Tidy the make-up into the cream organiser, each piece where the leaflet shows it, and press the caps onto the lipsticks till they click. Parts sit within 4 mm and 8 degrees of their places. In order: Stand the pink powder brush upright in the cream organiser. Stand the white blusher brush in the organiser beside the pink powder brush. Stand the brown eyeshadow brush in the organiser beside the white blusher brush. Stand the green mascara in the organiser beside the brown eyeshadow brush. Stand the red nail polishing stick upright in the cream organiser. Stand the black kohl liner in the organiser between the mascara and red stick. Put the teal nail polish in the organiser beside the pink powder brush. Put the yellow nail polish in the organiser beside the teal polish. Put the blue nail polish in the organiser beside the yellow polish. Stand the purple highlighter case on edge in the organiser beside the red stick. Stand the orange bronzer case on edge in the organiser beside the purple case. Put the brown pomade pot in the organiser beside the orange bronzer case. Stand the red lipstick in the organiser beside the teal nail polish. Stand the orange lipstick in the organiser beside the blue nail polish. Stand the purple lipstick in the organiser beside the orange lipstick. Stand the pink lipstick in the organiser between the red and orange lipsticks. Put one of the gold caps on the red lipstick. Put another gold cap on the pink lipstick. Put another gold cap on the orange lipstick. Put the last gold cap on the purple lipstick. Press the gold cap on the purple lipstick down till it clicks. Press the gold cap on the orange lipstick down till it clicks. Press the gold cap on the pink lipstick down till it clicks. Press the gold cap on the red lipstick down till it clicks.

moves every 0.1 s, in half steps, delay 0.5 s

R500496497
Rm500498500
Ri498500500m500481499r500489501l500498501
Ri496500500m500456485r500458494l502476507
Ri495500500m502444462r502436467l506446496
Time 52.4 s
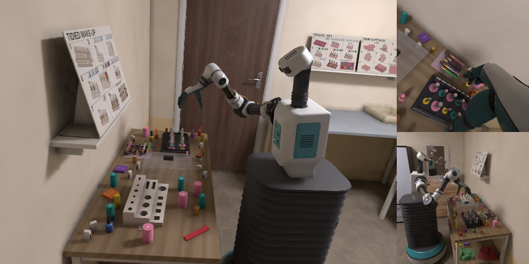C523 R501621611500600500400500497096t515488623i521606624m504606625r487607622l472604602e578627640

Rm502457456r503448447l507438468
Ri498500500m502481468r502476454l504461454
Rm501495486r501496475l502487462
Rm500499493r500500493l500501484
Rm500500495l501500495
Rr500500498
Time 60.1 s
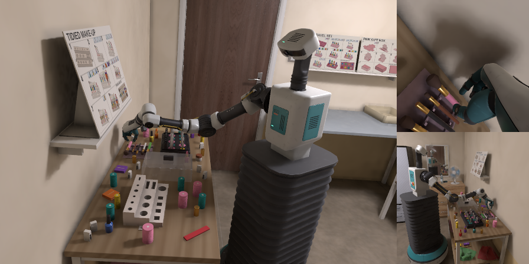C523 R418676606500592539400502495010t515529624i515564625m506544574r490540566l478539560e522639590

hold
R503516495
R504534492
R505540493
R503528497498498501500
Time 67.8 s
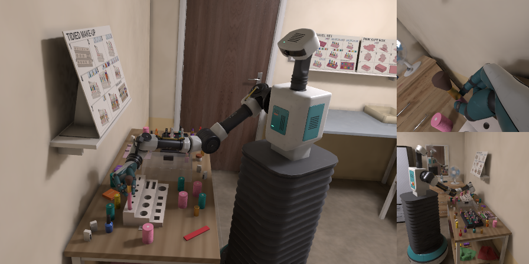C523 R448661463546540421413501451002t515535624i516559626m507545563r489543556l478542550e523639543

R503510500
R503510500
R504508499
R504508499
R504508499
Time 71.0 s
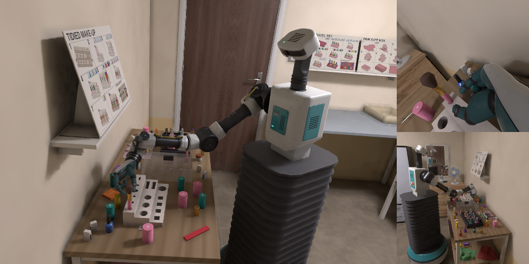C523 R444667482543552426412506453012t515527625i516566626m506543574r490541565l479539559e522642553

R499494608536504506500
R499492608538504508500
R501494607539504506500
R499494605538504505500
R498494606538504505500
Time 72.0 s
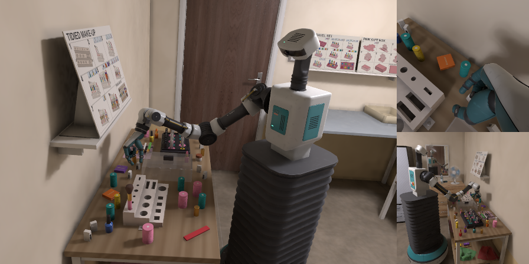C523 R441667536531590468407521469012t515527625i516566626m506543574r490540566l478539560e523644576

R498512603536504506500
R499516605538504505500
R499522605538504505500
R500526602536506506500
R500528599536504506500
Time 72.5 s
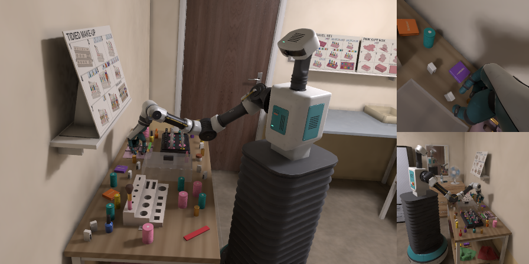C523 R440668566524597500405524482012t515527625i516566626m506543574r490540566l478539560e525643588

R499528595535504507500
R500522581531504506500
R502514558522504505500
R503506531
R502500512
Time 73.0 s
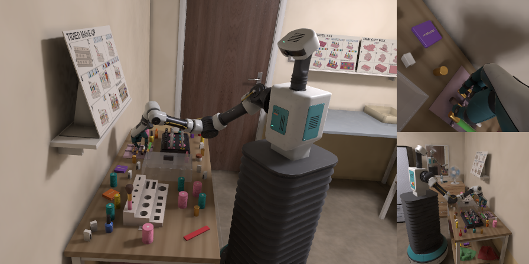C523 R438675593520594529403523493012t515527625i516566626m506543574r490540566l478539560e528643595

hold
hold
hold
R503518497500498500500t500504499i500495499
R504538499t500508498i500491498m500500498r500501498l501501498
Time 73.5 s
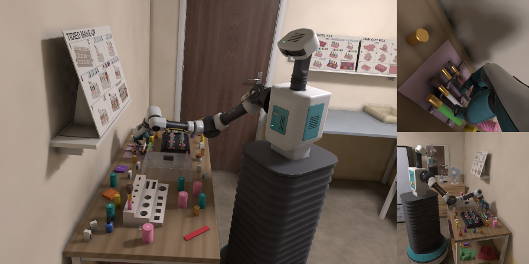C523 R437679607518589543402521499012t515527625i516566626m506543574r490540566l478539560e530644598

R504546499t500503499i500496499m500501500r500501500l501500500
R503532500t500506499i500495499m500500498r500500499l501500499
R503516500t500499500i500501500m500500501r500500501l500500501
Rt500503499i500496499m500500499r500500499l500500499
Rt500497501i500504501m500500502r500500501l500500501
Rm500500501
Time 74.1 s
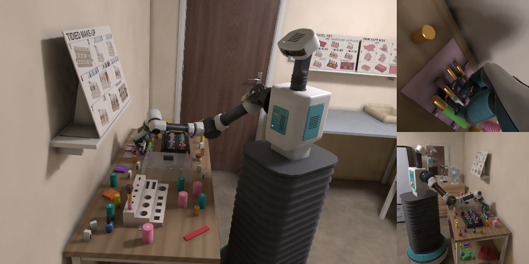C523 R438685607518588543402521498004t515533623i516560624m506543573r490541565l479539559e531645597

R502496499t500499500i500501500
Rt500499501i499502501
Rt500504501i500498501
Rt500503501i500498501
Rt500505500i501495500
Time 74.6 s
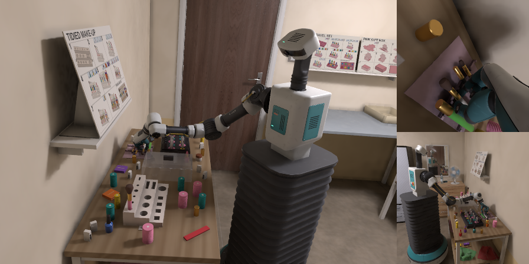C523 R438688607518588543402521498004t515533623i516560625m506543574r490540565l479539559e532646596

Rt500506500i501494500
Rt500504500
Rt500505498i500495498l500500499
Rt501509496i501490496m500500497r500500497l500500498
Rt501510496l501500497
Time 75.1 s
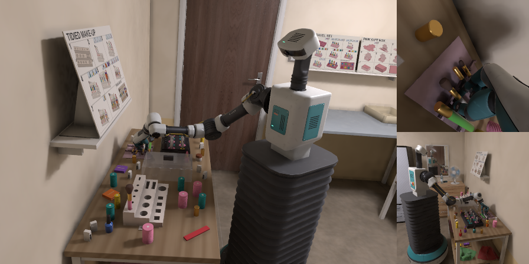C523 R437688607518588543402521498001t515535625i516559626m506543574r490540566l479539560e532646596

Rt501506498i501494498m500500497r500500497
R504480499m500500497r500500497l501501497
R503464497m500500497r500500497
R502456499m500500497l500500498
R502460499m500500497r500501498l500501498
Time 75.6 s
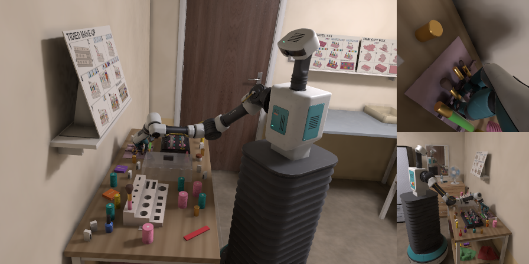C523 R437688607518588543402521498000t515536624i516557626m506544572r490540564l479539558e532646596

R503474500
hold
R503496500
hold
hold
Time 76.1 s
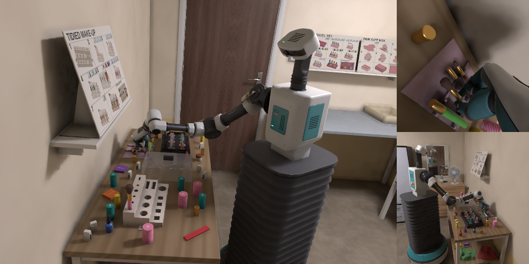C523 R438681607518588543402521498000t515536624i516557626m506544568r490540560l479540555e531644598

hold
R504476486494500500500
R504454471490500501500
R505434444480500501500m500500499r500501499
R508432420472500500500
R508428407469500500500
R510430403467500499500t501508498i501492497m500500499l500500499
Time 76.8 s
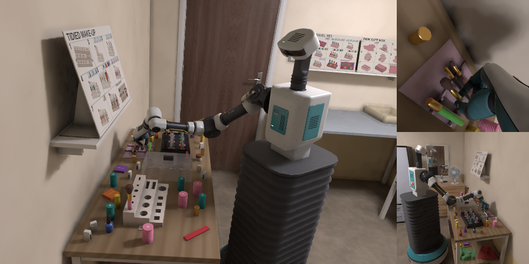C523 R438679606518589542402521498000t515536624i516557626m506544567r490541560l479541554e531644598

R510434400465500498500t501509497i502491496m500501498r500501498
R510440397463500500500t501510497i502490496l500501498
R510450397463502500500t501512496i502489496m500501498r500501498
R511458394463502500500t502513496i502488496m500500498
R510466390460500499500t501512496i501489496
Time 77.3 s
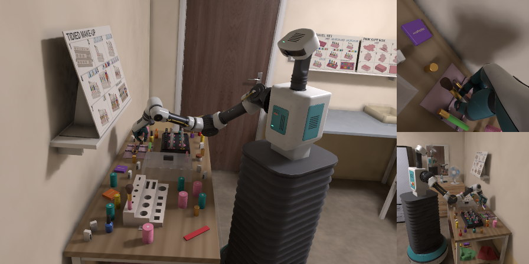C523 R439664587518596522402520493000t515536624i516557626m506544566r490542559l479541553e527641596

R510474387460500499500t501507498i501493498
R511482386460500499500t501506498i500494498m500500501
R511490386459500501500t501505499i501495499r500500501l500500501
R511496386459500501500t501506498i501494498m500500502
R511500386459502501500
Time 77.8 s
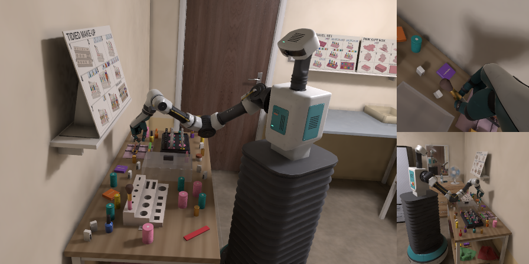C523 R441653559519598490402517488000t515537624i517557625m506545563r490543557l478542551e523641588

R511504386460502499500r500499501l501499501
R511506386460500499500
R512506383459500501500m500499501
R511508386460502502500
R511510386462502501500t501508498i501492498
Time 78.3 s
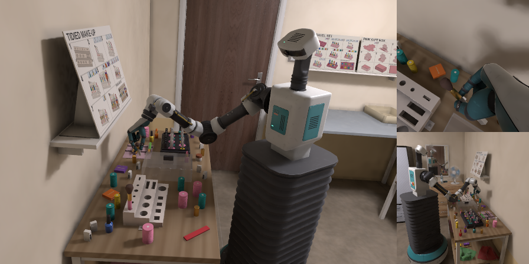C523 R444650533519590460402513483000t515536624i516557625m506545564r490543557l478542552e524644580

R510514387462502501500t501509497i501491497m500501499r499501499l500501499
R510516384459500501500t501510497i501490497m500501498r499501498
R511516392462502501500t502511497i502489496l500501498
R509512409469502500500t502513496i502488495m500500498
R507508431477502501500
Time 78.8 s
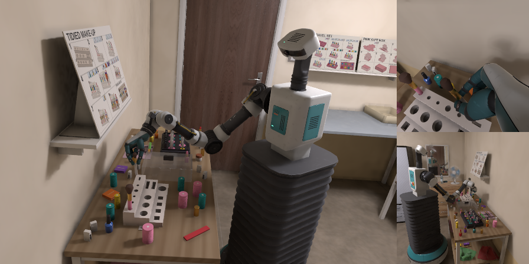C523 R446652503519571432402507480000t515536624i516557625m506544566r490542558l479541553e530651566

R505504462486500502500i502488496
R504500486t501509498i501492498r500501499
Rt501505499i501495499m500500501
Rm500500502r500500501l500499501
Rr500499502
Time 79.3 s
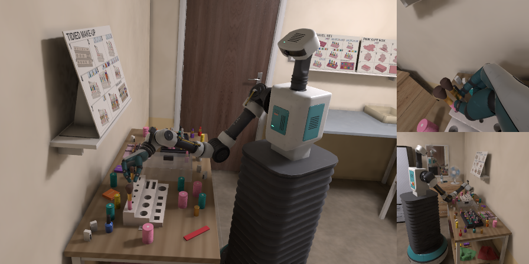C523 R448655476519547414402502479000t515537624i516557625m507545563r490543556l478542551e537654551

Rm500500502l501499502
hold
R504496499
hold
hold
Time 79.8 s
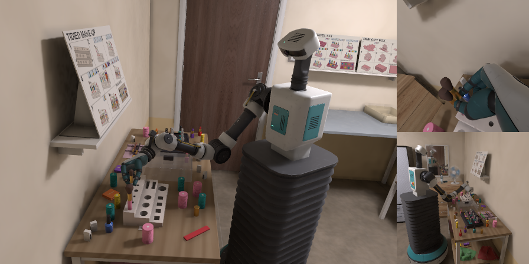C523 R449656473519543412402500479000t516536625i516557626m507545564r490543557l478541552e538654548

R503498500
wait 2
R503498500
R506500500
R506504500
R504506499
R502508499
R502510499
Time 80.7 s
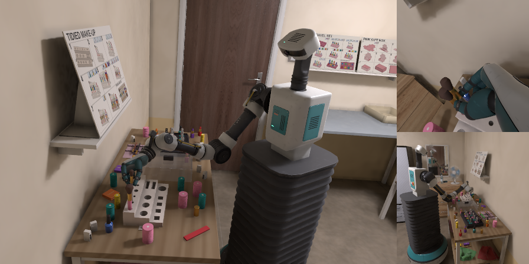C523 R449656473519543412402500479000t516536625i516557626m507545565r490542558l479541553e538655549

R503510500
R504508499
R504506499
R503508497
R502510499
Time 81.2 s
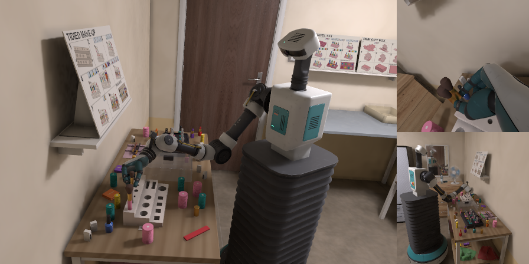C523 R449658473519543412402500479000t516536625i516557626m507545565r490542558l479541553e538655549

R503510500
R503508500
R503508500
R502508499
R503508500
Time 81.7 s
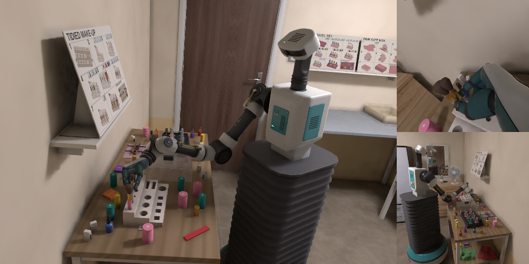C523 R449661473519543412402500479000t516536625i516557626m507545565r490542558l479541553e539656549

R503508500
R503510500
R502510499
R502510499
R503508500
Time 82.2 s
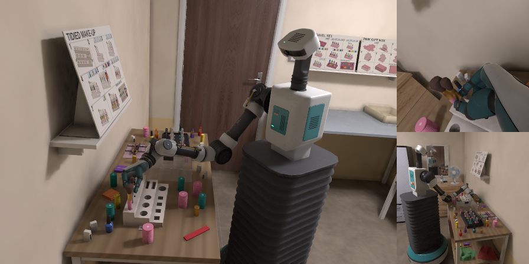C523 R449664473519543412402500479000t516536625i516557626m507545565r490542558l479541553e539656549

R504506499
hold
hold
hold
Rt499504499i500496499
